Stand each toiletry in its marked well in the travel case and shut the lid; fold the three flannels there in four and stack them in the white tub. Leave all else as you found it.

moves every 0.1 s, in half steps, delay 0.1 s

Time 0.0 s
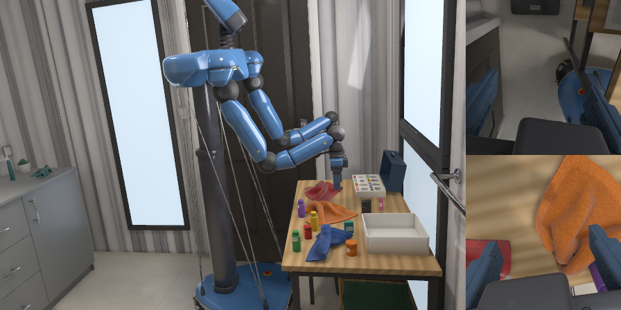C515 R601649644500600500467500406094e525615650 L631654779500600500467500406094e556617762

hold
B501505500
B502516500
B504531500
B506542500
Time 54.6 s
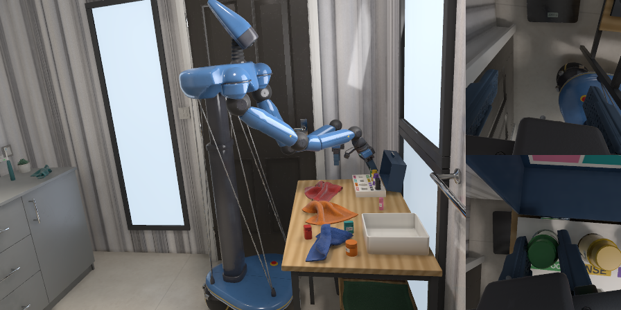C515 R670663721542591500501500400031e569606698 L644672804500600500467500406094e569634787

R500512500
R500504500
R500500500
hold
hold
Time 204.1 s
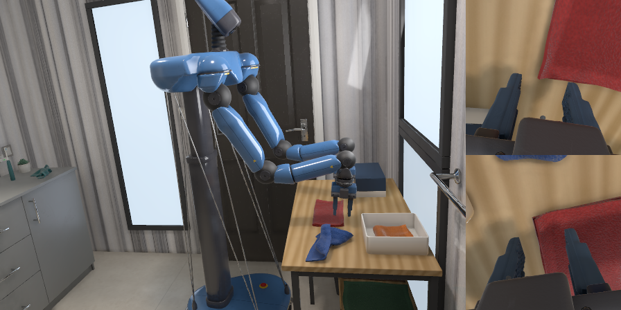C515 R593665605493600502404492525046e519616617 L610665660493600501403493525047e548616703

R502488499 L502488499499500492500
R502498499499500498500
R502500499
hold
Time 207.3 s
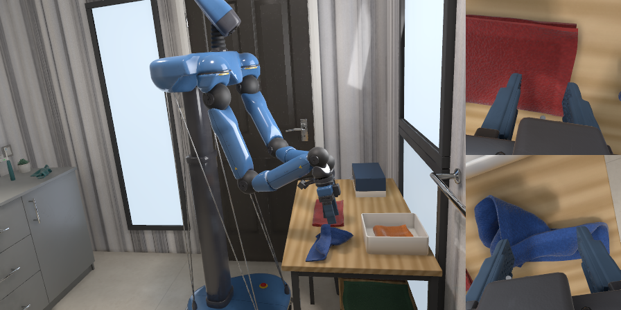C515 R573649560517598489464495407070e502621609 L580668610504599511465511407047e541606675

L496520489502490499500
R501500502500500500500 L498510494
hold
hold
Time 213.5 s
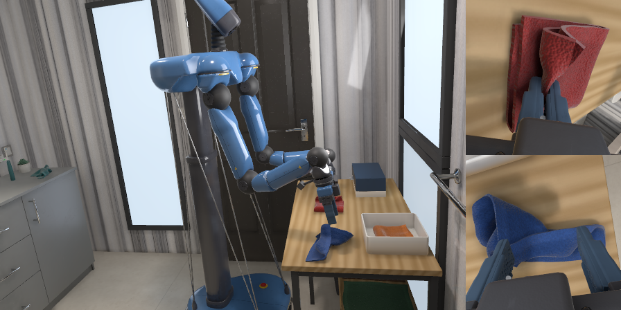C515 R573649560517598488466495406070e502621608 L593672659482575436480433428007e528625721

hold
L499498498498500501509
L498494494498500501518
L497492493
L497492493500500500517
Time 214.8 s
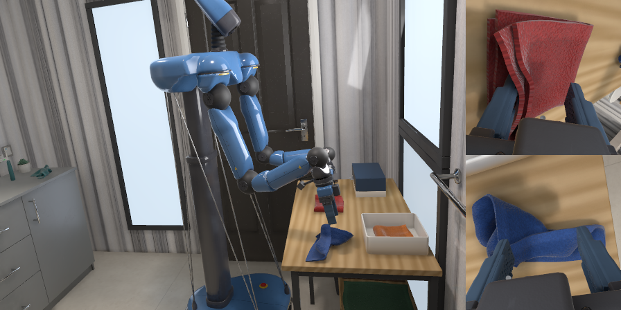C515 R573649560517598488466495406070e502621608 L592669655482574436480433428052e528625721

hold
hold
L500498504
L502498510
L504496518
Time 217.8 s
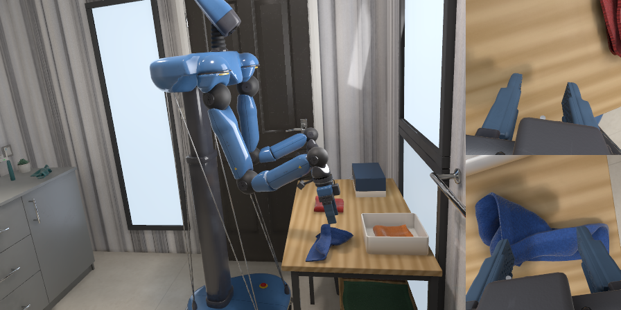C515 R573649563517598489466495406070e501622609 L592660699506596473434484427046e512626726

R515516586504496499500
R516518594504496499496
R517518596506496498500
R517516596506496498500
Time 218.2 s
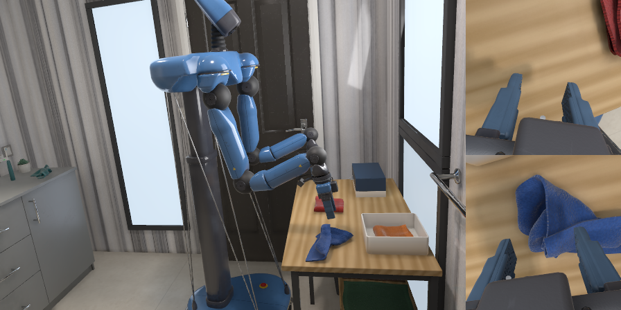C515 R577653582519598492469498405065e498623615 L592660699506596473434484427046e512626726

R515518597506496500500
R517518598511496500500
R518518600514496503500
R518516600515498505500
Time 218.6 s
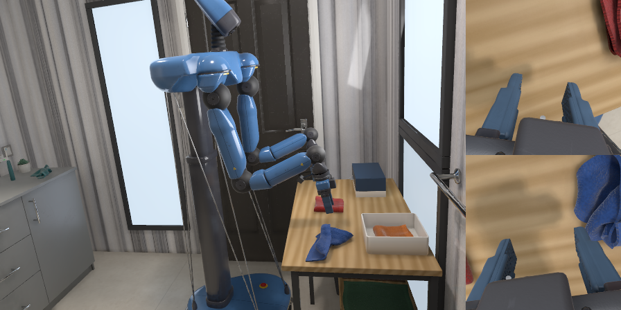C515 R581657604519598498472504404065e495624620 L592660699506596473434484427046e512626726

R520516599517498506500
R520516599519498506500
R519516597519498506500
R515520586516498509500
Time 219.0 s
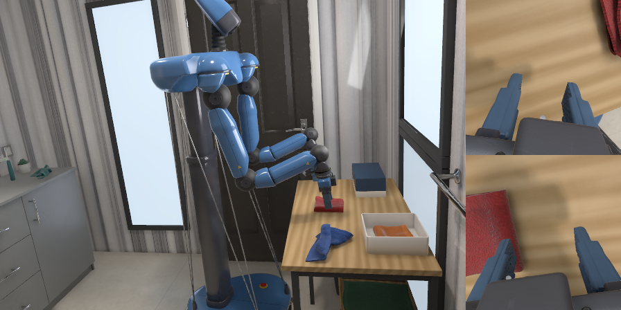C515 R585661626514598511473514405065e499624623 L592660699506596473434484427046e512626726

R514526572514498510500
R511534547509500507500
R505538526505500507500
R502536510
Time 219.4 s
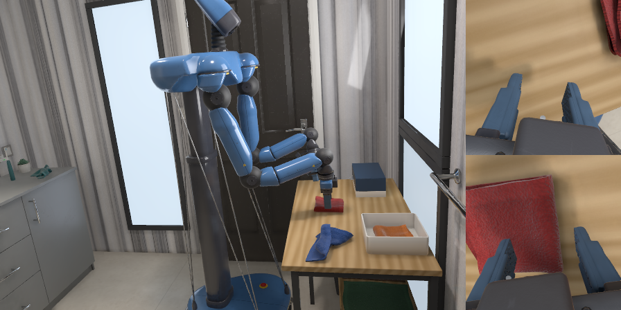C515 R588668640507598519472520406065e504622625 L592660699506596473434484427046e512626726

R501530502503500501500
R500522500
R500516500
R499510498
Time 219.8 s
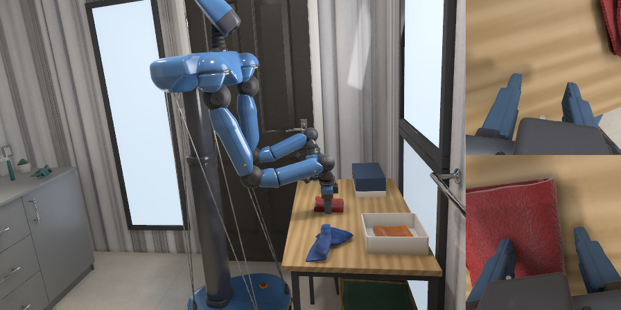C515 R588674641506598520472521406065e505622625 L592660699506596473434484427046e512626726

R499506498
hold
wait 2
R501500502500500500494
R502500506502500499500
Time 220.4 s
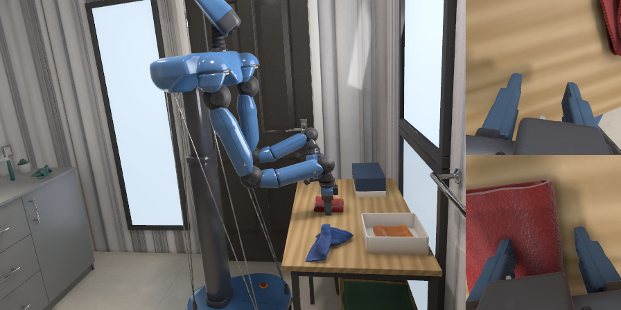C515 R588675640506598520472521406065e505622625 L592660699506596473434484427046e512626726

R502498506504500499493
R500498506
R500500506504500499500
R502500506504500499493
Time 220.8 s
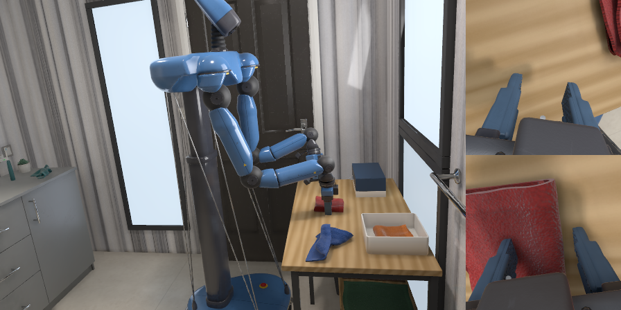C515 R588675642507597522472523407058e505622625 L592660699506596473434484427046e512626726

R502500506
R502498506502500499493
R502498506504500499500
R501500504504500499493
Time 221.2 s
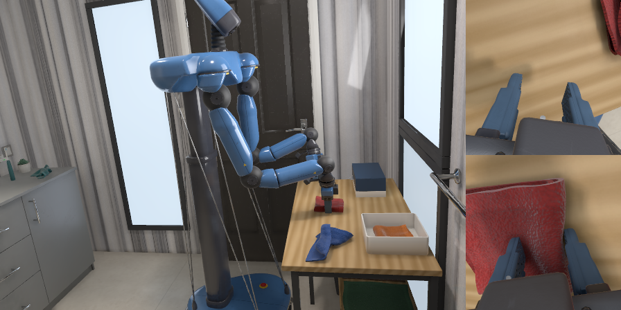C515 R589675643507597524472525407044e505622625 L592660699506596473434484427046e512626726

R500500506
R500498506503500501493
R502498506504500500500
R502500506504500499493
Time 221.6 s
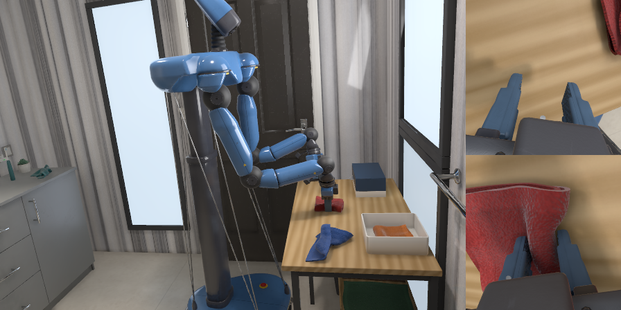C515 R589675644508596526472528408030e505622625 L592660699506596473434484427046e512626726

R502498506
R501498508500500500493
hold
R501500502500500500493
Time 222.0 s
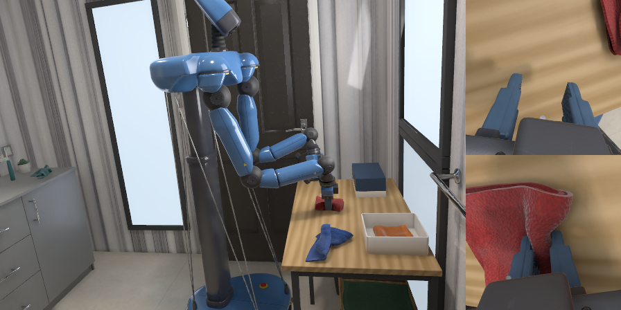C515 R590674646508596528473529408018e505622625 L592660699506596473434484427046e512626726

hold
R500500500500500500494
hold
hold
R500496500502500499500
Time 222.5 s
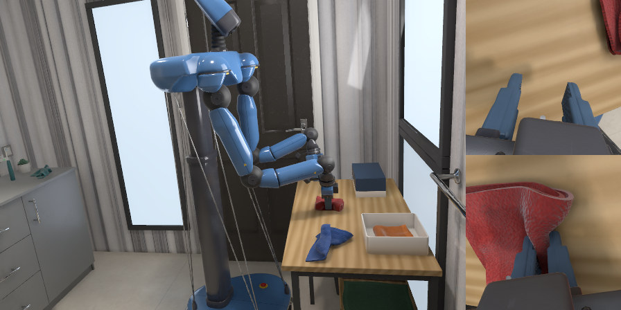C515 R590674646508596528473529408014e505622626 L592660699506596473434484427046e512626726

R502490499506500498495
R502482499511500496500
R502474499513500495500
R504470500516504496500
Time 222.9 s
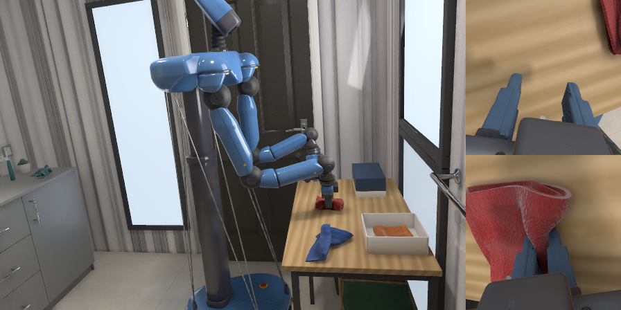C515 R590672646510594533473534410014e504622625 L592660699506596473434484427046e512626726

R506466500516508496500
R507460497515512494500
R509458495515516494500
R511458494515518494504
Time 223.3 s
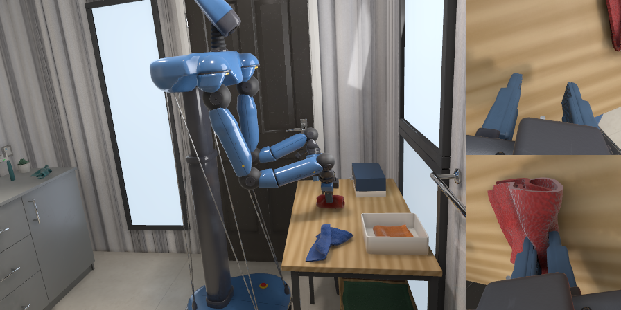C515 R591664645516589542469545416013e503623623 L592660699506596473434484427046e512626726

R510458492514518493500
R508468493511514494500
R505478496507510497500
hold
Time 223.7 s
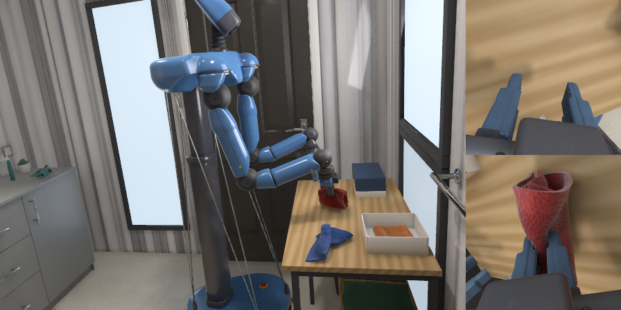C515 R593656644525584548462554425013e501623622 L592660699506596473434484427046e512626726

hold
hold
hold
R500498500
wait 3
R507494495502508499500
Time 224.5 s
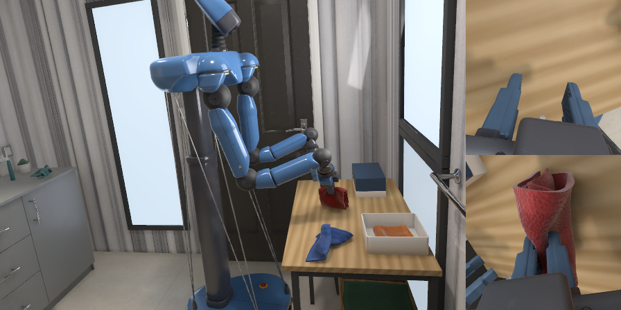C515 R594654644526583549460556427013e500623622 L592660699506596473434484427046e512626726

R515488490502514499500
R524484485503522497500
R531478480503530497500
R534476477503534497500
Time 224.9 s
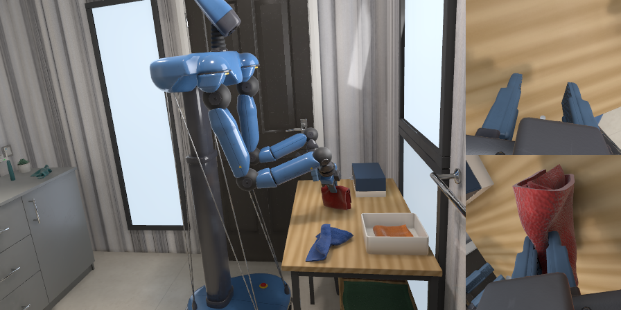C515 R597652642532582547454557432012e501623622 L592660699506596473434484427046e512626726

R535474474503534497500
R533474475503534497500
R533474475503534497500
R534476472503534497500
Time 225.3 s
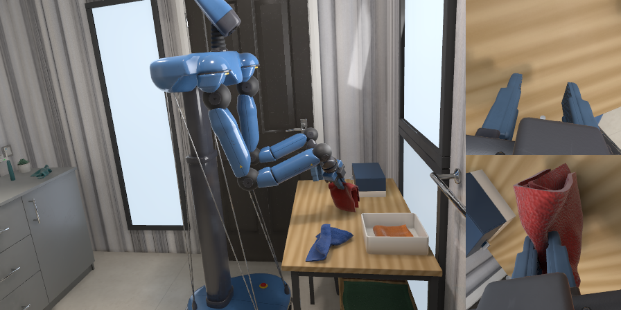C515 R605647636545580539440560447012e502623622 L592660699506596473434484427046e512626726

R535476468503534497500
R538478464501536497500
R537482461501536497500
R536484459501534497504
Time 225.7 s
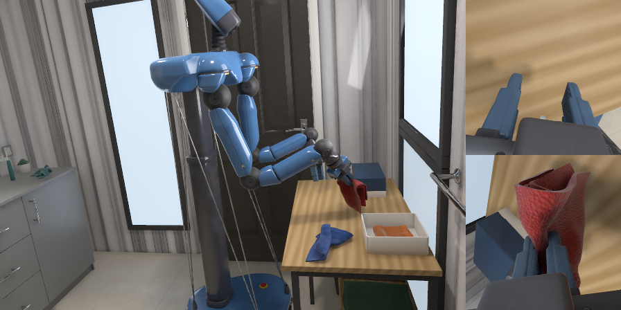C515 R613642629556579527429562465012e505622621 L592660699506596473434484427046e512626726

R537484456501534497500
R537484456501534497500
R535484457499534498500
R535484457500536500500
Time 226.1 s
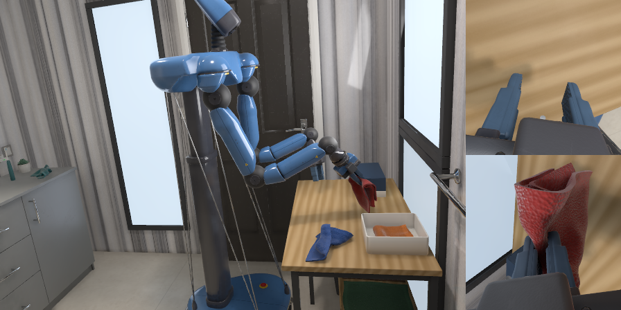C515 R621638619562577512424563485012e510620621 L592660699506596473434484427046e512626726

R535484457502534499500
R534484453501532497500
R531484446499528498500
R529484436500522500500
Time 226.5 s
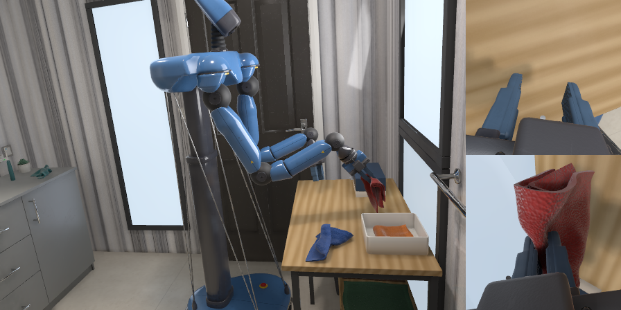C515 R629635609564577496423564505012e517617620 L592660699506596473434484427046e512626726

R527484428500516500500
R525484424500512500500
R523486423500512500500
R516490423499510498500
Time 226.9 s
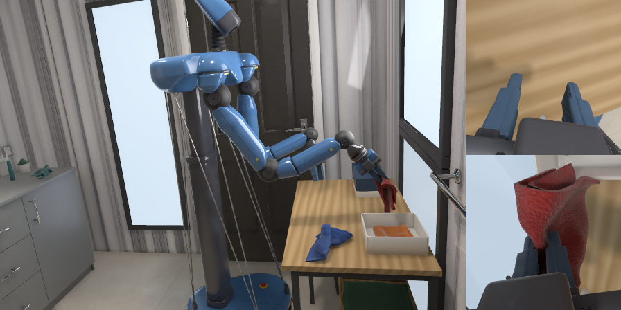C515 R635631594563577488425564515012e524613615 L592660699506596473434484427046e512626726

R510494424
R504498426502502499500
R502500425
R501506429500502500500
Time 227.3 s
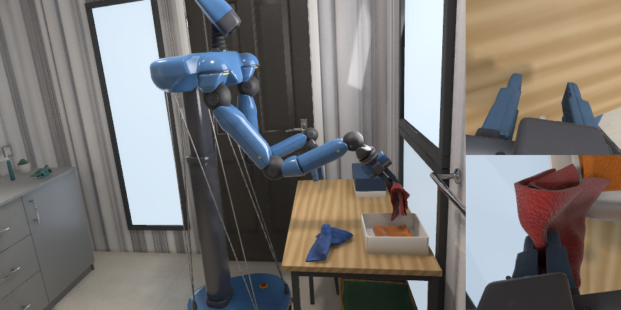C515 R638630577563577485426564518012e528609608 L592660699506596473434484427046e512626726

R502512435
R501524452
R504534471
R503540484
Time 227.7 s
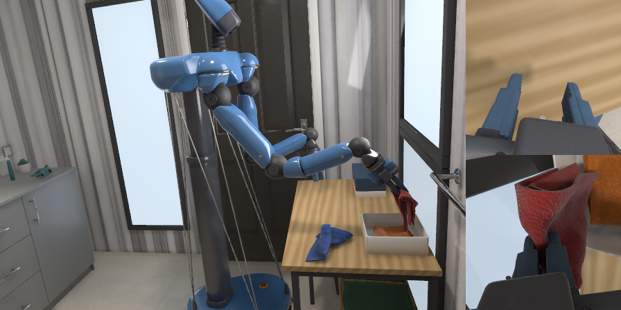C515 R638634563562577485425564518012e530607602 L592660699506596473434484427046e512626726

R500540496
R500532500
R500520500
R498508501
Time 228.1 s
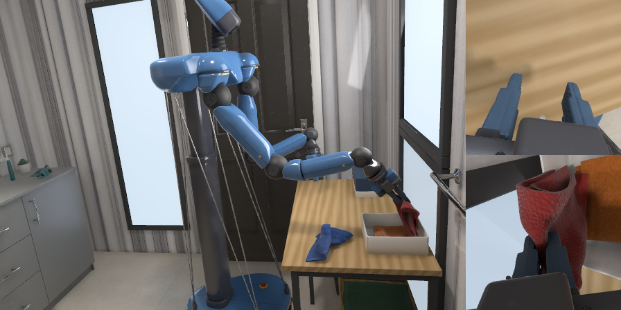C515 R639642561562577485426564518012e529607602 L592660699506596473434484427046e512626726

R498504501
hold
R500498500
hold
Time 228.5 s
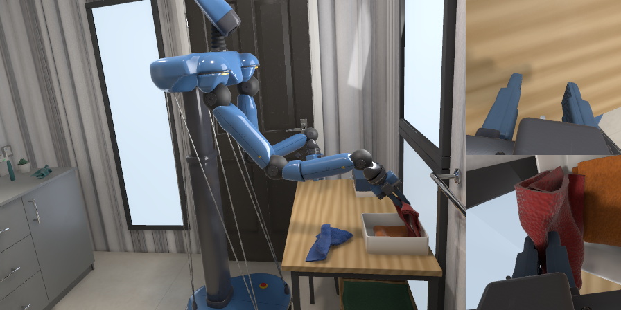C515 R639644561562577485426564518012e529607602 L592660699506596473434484427046e512626726

hold
hold
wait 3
R496502501501502502500
R492508501501502504500
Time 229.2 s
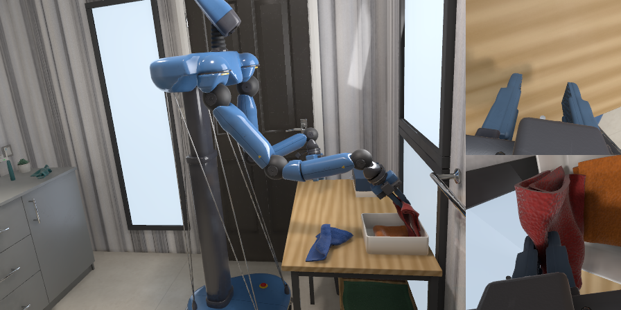C515 R639643561562577485425564518012e529607602 L592660699506596473434484427046e512626726

R484514504503500507500
R481518505504500511500
R481522505504502511500
R478526504503500514500
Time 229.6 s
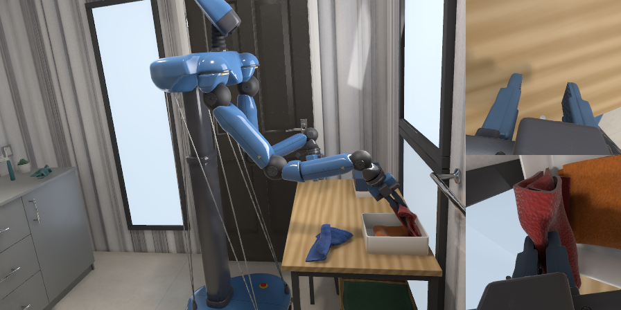C515 R635647561557581486422559519012e529607602 L592660699506596473434484427046e512626726

R478528504504500516500
R478528504504500516500
R477530507504500518500
R475530507505500519500
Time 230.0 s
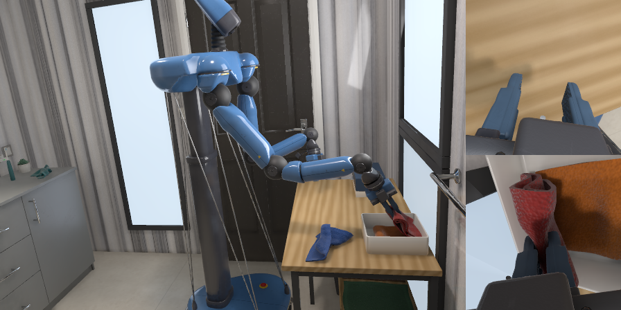C515 R630653563548587488416550521012e529607602 L592660699506596473434484427046e512626726

R475530507505500519500
R477532507504500522500
R478530504504500522500
R481526505505500519500
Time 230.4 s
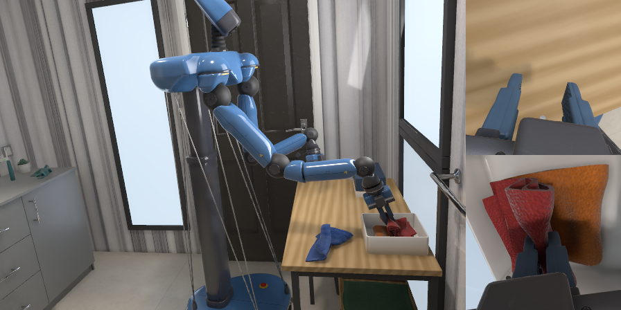C515 R625661564535593492409536522012e531605601 L592660699506596473434484427046e512626726

R484524504504500518500
R488518502504500518500
R490512502503500514500
R493508503501500508500
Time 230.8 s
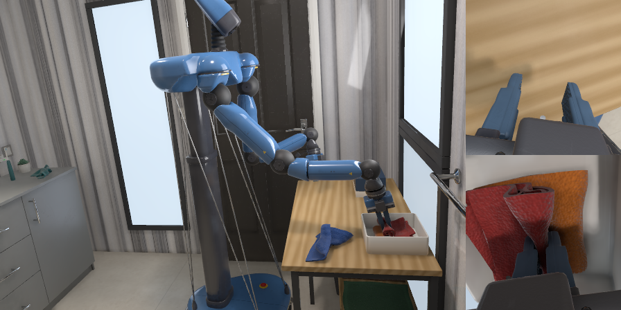C515 R622665564523597495406523523012e535601599 L592660699506596473434484427046e512626726

hold
hold
R498500501501500502500
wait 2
R498498501501500502510
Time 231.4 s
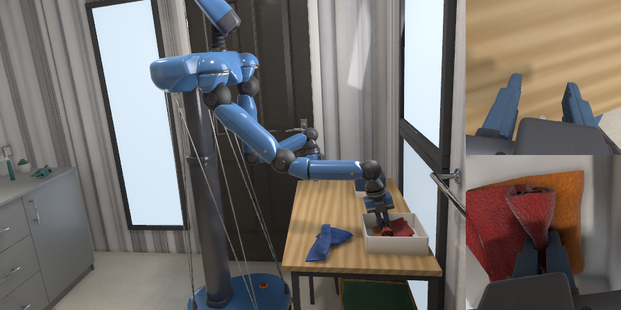C515 R621666565520598495405521523012e536600599 L592660699506596473434484427046e512626726

R496498501500500500513
R492498501
R490496502501500502515
R492494501
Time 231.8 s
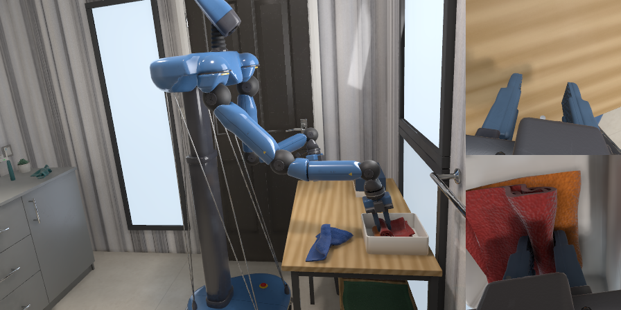C515 R620666565520598495405521523031e535602600 L592660699506596473434484427046e512626726

R493496503500500500509
R491496503
R490496502500500500508
R490496502
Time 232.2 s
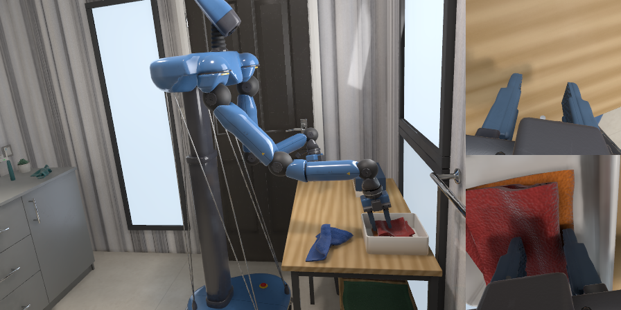C515 R618665566520598495405521523049e533603600 L592660699506596473434484427046e512626726

R493494503
R494496502
hold
hold
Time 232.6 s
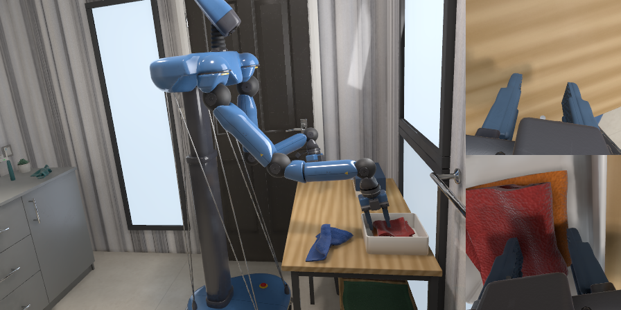C515 R617664566520598495405521523050e532605601 L592660699506596473434484427046e512626726

hold
R500494500
R500486500
R500478500
R500472500
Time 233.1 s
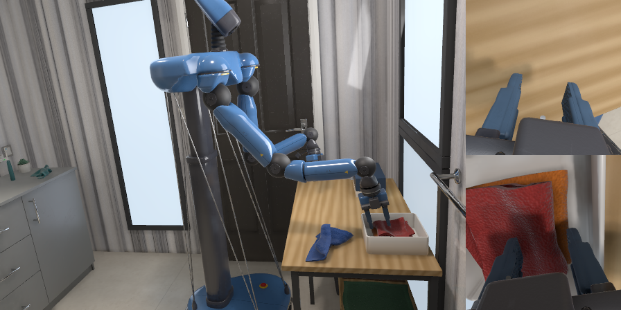C515 R617662566520598495405521523050e532605601 L592660699506596473434484427046e512626726

R501466502
R501462504
R502458506
R503456507
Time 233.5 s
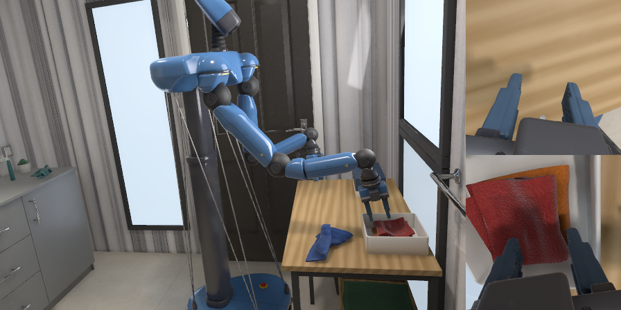C515 R617654566520598495405521523050e532605601 L592660699506596473434484427046e512626726

R501464508
R500474506
R501486502
hold
